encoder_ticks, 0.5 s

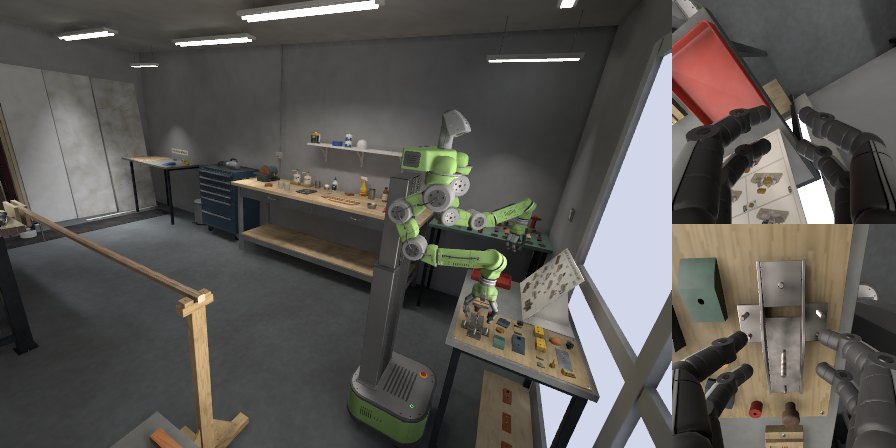R joints -2 -58 75 84 136 126 -42, 330 -186 59, 0 0 -100, -100 1 0, 66, tips 18 -41 147, 18 40 147, -18 40 147, -18 -40 147. L joints 38 -3 75 42 118 150 -42, 441 475 176, 0 0 -100, 54 84 0, 26, tips 18 21 146, 18 -21 147, -18 -21 147, -18 21 147. Torso joints 828. Base. Camera 278 -1432 766, -44 84 -32, 87 49 8
2022,1390,2897,3006,3595,3478,1575,66,18,-41,147,18,40,147,-18,40,147,-18,-40,147,2476,2008,2899,2526,3393,3755,1565,26,18,21,146,18,-21,147,-18,-21,147,-18,21,147,828,0,0,2048

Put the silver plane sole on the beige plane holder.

2021,1436,2829,2978,3635,3410,1610,66,18,-41,146,18,41,147,-18,41,147,-18,-41,147,2476,2008,2899,2527,3393,3755,1565,26,18,21,146,18,-21,147,-18,-21,147,-18,21,147,828,0,0,2048
